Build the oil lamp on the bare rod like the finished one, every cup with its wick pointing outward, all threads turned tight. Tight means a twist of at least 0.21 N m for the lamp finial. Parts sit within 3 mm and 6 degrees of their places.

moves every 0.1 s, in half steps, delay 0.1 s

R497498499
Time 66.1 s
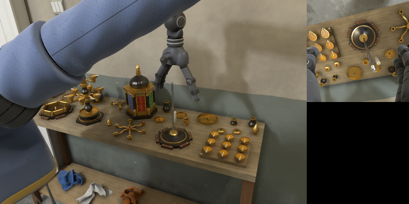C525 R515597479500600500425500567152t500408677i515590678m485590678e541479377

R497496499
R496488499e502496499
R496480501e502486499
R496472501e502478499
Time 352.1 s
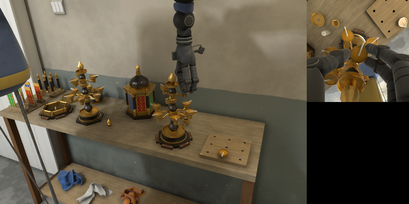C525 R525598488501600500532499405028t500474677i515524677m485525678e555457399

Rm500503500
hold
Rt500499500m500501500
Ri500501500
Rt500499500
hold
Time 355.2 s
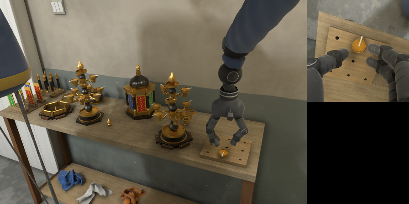C525 R558637448500600499402500522036t500470677i515529678m485529678e557486361

hold
hold
R496514499502502499500e499508511
R494532500502504499500
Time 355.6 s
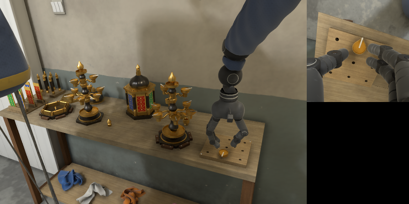C525 R558638448500600500402500522036t500470677i515529678m485529678e556487360

R496538499500504500500
R497532499
R497526499
R497520497
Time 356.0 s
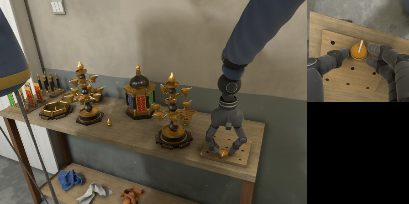C525 R558646448500600500403500524036t500470677i515529678m485529678e556490363

R496510499
hold
hold
Rt500504500i500497500m500496500
Rt500505500i500496500m500495500
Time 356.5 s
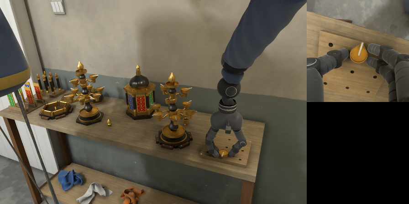C525 R557649448500600500403500524036t500470677i515529678m485529678e556492364

Rt500505500
Rt500505500i500496500m500495500
Rt500499500i500496501m500500501
Rt500499500i500500501m500501500
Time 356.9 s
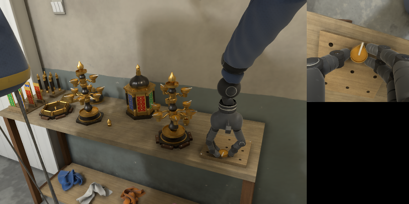C525 R557649448500600500403500524028t500474677i515524678m485524679e556492364

Rt500508497i500496498m500494498
Rt500517494i500492496m500489496
Ri500491497
Rt500513496m500489497
hold
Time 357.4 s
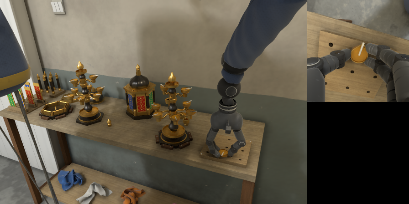C525 R558649448500600500403500524025t500476676i515523677m485524678e556492364

Ri500491497
hold
R497494499t500514495m500489496
R497476499
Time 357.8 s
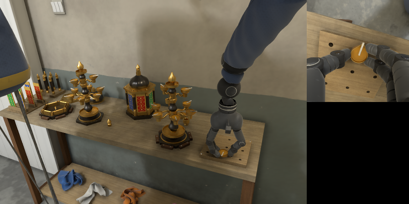C525 R557649448500600500403500524025t500476676i515523678m485523678e556492364

R494454502i500490497m500488496
R483432506t500515495e504468486
R469420508e504464486
R453412516t500517494i500488496m500486496e504462492
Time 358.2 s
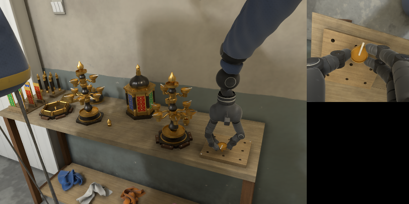C525 R555638449501600501403500524024t500476676i515523678m485523678e556488361

R437412521t500518493i500487495m500485495e504464499
R430416524
R425416527
R425420527
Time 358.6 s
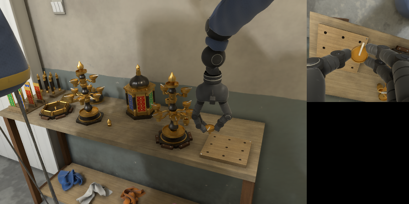C525 R543620453501600501403501524024t500477676i515523677m485524678e557480360

R421422529e503470528
R420424531e503470535
R419426534e504472537
R419430536e503474546
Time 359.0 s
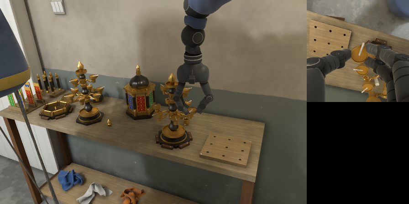C525 R527604459501600501403501524024t500477676i515523677m485524678e558474365

R416434539
R412444546
R414456552
R429476551e494488576
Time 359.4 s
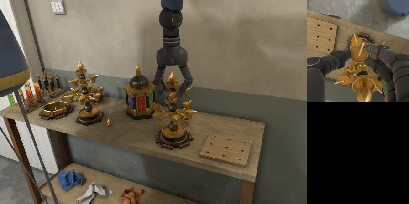C525 R509592468501600500403501524024t500477676i515523677m485524678e558469378

R446490541
R468496525
hold
hold
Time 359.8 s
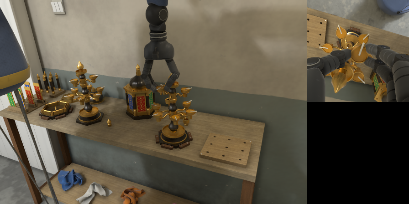C525 R500590476501600500403501524024t500477676i515523677m485524678e556467392

hold
R501500497502498499500
R509504497
R517506494500498500500
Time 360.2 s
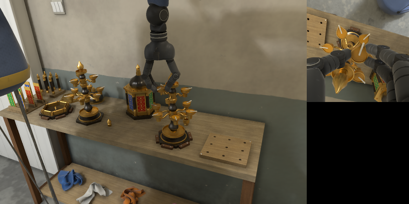C525 R501590475501600501403501523024t500477676i515523677m485524678e556467392

R525508492501498502500
R523506492
R515506493502498499500
R505506496
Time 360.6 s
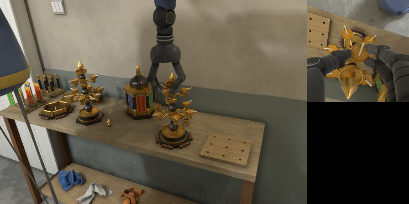C525 R506592474500600501402499522024t500477676i515523677m485524678e557468387

R499508498
R496508501
R496508501
hold
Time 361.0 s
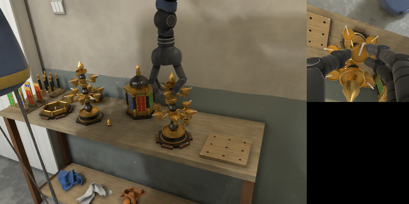C525 R507595474500600501402500521024t500477676i515523677m485524678e557470386

hold
hold
R496504499
R496510499
R496510501
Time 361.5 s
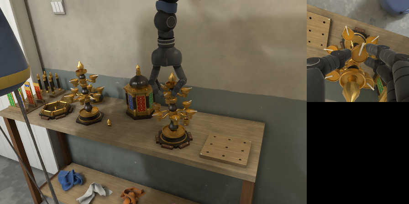C525 R507596474500600501402500521024t500477676i515523677m485523678e557471386

R496508501
hold
hold
R496498499
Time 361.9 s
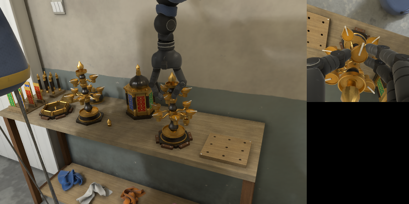C525 R507598474500600501402500521024t500476676i515523677m485523678e557472387

hold
Rt500513495i500490497m500489496
Rt500505499i500497499m500496499
Rt500499500i500501500m500501500
Rt500498500i500502500m500502500
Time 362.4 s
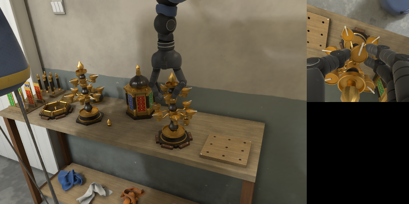C525 R507598474500600501402500521025t500475676i515523677m485524678e557472387

Rt500497500i500503500m500503500
Ri500504500m500504500
Rt500498500i500502500m500503500
hold
Rt500498500i500501500
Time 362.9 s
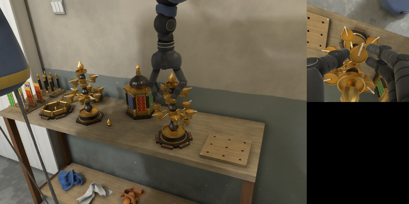C525 R507598474500600501402500521033t500472677i515527677m485528678e557472387

hold
Ri500501501
Ri500501501
hold
R496494499
R496478499m500501500e501484497
R496460499t500496500i500504500m500504500
R495438491t500488500i500512500m500512500
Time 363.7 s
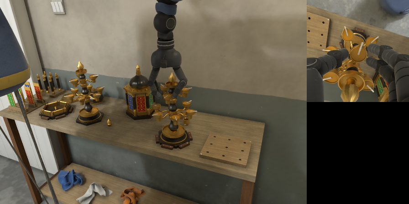C525 R506595474500600501402500522036t500470677i515529678m485529678e557471387

R491424480498500501500e501444477
R493420473e498424475
R495422472e496432470
R496422470e497450459
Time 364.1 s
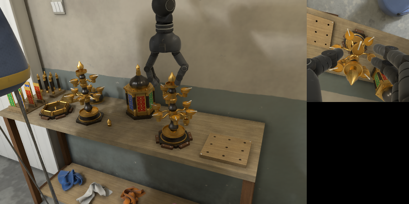C525 R506580469500600501402500521059t500458677i515540678m485540678e557459383

R498414469
R499416471e494448456
R498436475e490442470
R497456486e490456484
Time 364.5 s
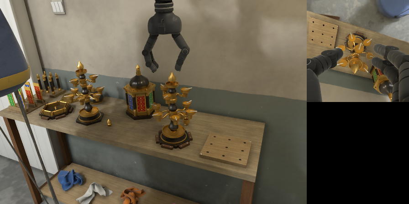C525 R506564463500600501402500522060t500458677i515541678m485540678e556447373

Re496480493
R497494499
hold
R497498499
